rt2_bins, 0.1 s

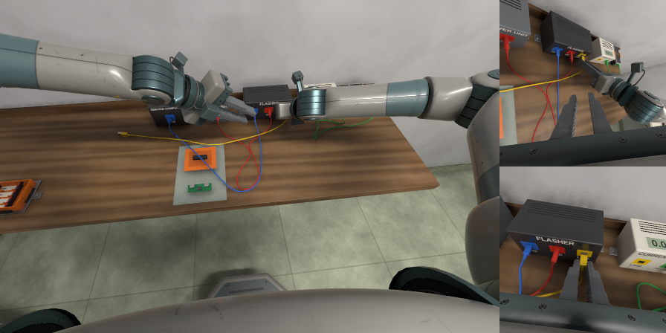R 712 -201 47, 69 2 -72, 2 -100 -1, 13. L 572 -44 177, 32 -69 -65, 1 -68 73, 24. Base. Camera 126 -8 566, 57 -6 -82, -10 -100 0

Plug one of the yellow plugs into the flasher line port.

0 130 128 128 128 128 128 255 128 128 128 128 128 128 208 128 128 128
